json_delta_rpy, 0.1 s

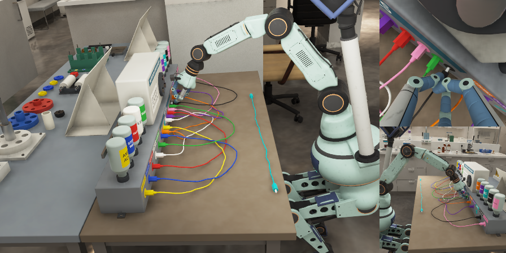R 653 -106 61, 52 0 -85, 18 -98 11, 5, tips 0 -6 146, -11 -5 126, -6 13 149. Base. Camera 381 1470 767, 12 -87 -47, -99 -9 -9

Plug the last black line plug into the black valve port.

{"arm": {"position": {"x": 0.4, "y": -0.4, "z": -0.8}, "rotation": {"roll": -0.2, "pitch": -1.2, "yaw": 0.0}, "grip": 0.00}}
